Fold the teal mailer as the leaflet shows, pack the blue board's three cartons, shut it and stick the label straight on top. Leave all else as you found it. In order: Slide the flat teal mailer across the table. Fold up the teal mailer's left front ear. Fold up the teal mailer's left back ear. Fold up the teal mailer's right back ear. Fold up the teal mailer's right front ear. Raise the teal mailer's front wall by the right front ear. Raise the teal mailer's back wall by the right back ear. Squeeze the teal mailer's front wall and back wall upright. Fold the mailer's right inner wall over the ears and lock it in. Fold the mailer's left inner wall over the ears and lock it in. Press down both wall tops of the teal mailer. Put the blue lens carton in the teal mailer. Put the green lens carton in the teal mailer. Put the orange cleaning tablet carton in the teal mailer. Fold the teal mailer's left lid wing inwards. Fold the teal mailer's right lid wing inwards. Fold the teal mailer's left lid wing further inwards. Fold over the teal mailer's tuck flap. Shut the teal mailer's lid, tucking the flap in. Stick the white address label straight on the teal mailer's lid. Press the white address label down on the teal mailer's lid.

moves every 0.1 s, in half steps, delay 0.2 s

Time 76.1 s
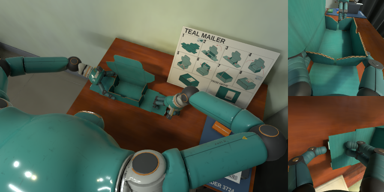C562 R521717343461591516416458535044t500469630i512530630m488530631e579628278 L466708372586541469466500406109t500564646i512438647m488437648e351657365

R470504516
R467504517
R476498515 L500506500
R486488509500502498500 L500516500
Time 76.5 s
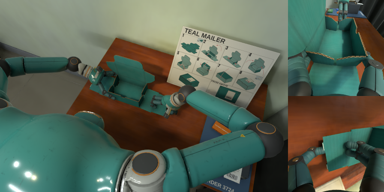C562 R516717346461591516416458535044t500469630i512530630m488529630e577630283 L466708372586541469466500406109t500564646i512438647m488437647e351658365

R492474517497502493500 L502524500
R496460536494500488500 L500528500500500500500
R494452554493500484500e478472559 L500528500500500502500
R488452561492500482500 L500528500
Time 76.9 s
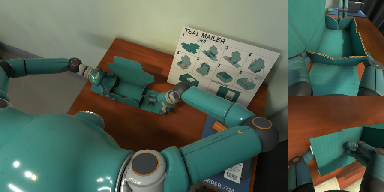C562 R513713349464592515415461536044t500469630i512530630m488530631e576628288 L466711372586541469466500406109t500564646i512438647m488437647e352661364

R478454559492500482500 L500522500501500502500
R463456553492500482500 L499512498
R455462543494500482500
R456474529495500487500
